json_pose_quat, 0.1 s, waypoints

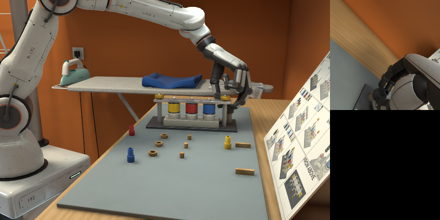R 563 445 83, 5 -19 -98, 96 27 -1, 28, tips 20 41 177, 34 91 178, 9 90 178, -14 57 94, -30 56 84. Base. Camera 872 -500 320, -49 83 -26, 86 50 -1
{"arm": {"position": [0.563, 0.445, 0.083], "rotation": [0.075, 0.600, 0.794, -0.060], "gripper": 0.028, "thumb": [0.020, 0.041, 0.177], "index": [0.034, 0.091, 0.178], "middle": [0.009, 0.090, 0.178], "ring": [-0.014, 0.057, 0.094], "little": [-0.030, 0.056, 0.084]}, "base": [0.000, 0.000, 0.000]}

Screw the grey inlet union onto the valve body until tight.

{"arm": {"position": [0.564, 0.445, 0.081], "rotation": [0.066, 0.746, 0.658, -0.078], "gripper": 0.013, "thumb": [0.024, 0.049, 0.176], "index": [0.033, 0.086, 0.178], "middle": [0.009, 0.088, 0.177]}}
